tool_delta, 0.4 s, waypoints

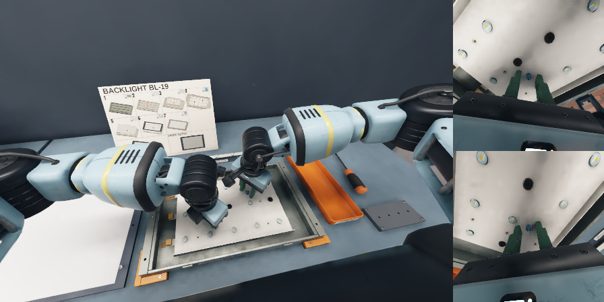R 71 454 268, -1 100 0, -77 -1 64, 30. L -53 454 175, 0 100 1, 77 0 -64, 30. Base. Head -10 45. Camera 493, 0 70 71, 100 0 0

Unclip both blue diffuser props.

R500500506500500500500 L500500505
